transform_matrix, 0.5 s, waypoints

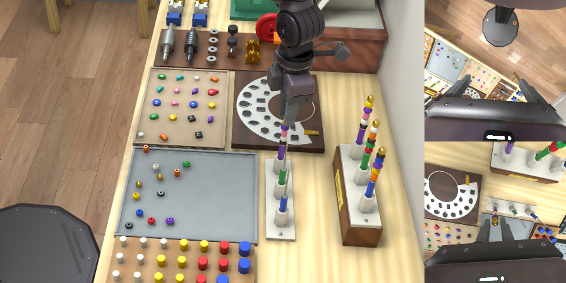R 602 -453 167, 0 0 -100, -23 -97 0, 22. L 304 -52 413, 0 0 -100, 0 100 0, 110. Base. Camera 85 -1170 922, 32 65 -69, 90 -43 2
right matrix: 0.974 -0.226 0.001 0.602 -0.226 -0.974 0.004 -0.453 0.001 -0.004 -1.000 0.167; gripper: 0.022
left matrix: -1.000 0.000 -0.001 0.304 0.000 1.000 0.003 -0.052 0.001 0.003 -1.000 0.413; gripper: 0.110
base: 0.000 0.000 0.000

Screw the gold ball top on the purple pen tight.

right matrix: 0.652 0.758 0.001 0.603 0.758 -0.652 0.003 -0.452 0.003 -0.001 -1.000 0.166
left matrix: -1.000 0.000 -0.002 0.304 0.000 1.000 0.003 -0.052 0.002 0.003 -1.000 0.413
